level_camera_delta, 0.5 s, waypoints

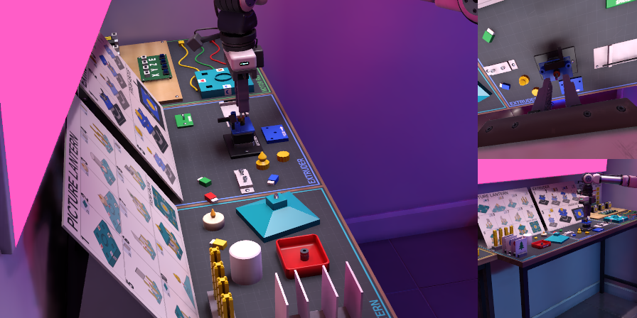R -37 667 1443, -1 100 0, -17 0 99, 21. Camera 763, -3 48 88, 100 7 0

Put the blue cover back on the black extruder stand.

R525490515500500500540
